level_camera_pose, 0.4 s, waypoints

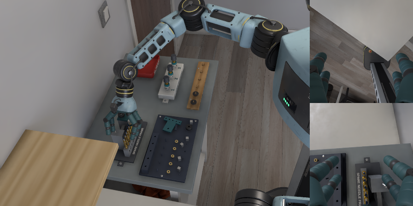R -219 928 737, -17 84 -51, -95 0 31, 74, tips 19 -45 131, 19 45 131, -19 45 131, -19 -45 131. L 103 787 253, 0 100 0, -35 0 94, 112, tips 19 66 131, 19 -66 131, -19 -66 131, -19 66 131. Base. Camera 1072, -8 73 68, 99 11 0
R445732434483584449405500531074t500500500i500500500m500500500r500500500 L526697313500600500465500594112t500500500i500500500m500500500r500500500 B500500500

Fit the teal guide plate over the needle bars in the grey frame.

R460732446480596482435501576075m500501500r500499500
